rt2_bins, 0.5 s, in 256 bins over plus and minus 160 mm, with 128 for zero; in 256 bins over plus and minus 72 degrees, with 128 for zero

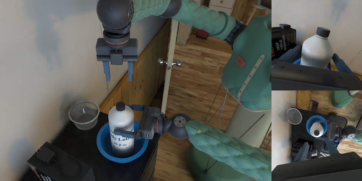R 886 166 1410, 0 0 -100, -94 35 0, 56. L 883 173 1210, 80 -58 -16, -58 -81 1, 110. Camera 1022 675 1855, -25 -68 -69, -94 35 1

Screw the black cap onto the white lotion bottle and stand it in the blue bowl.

0 127 128 128 128 128 128 126 78 162 137 129 128 128 0
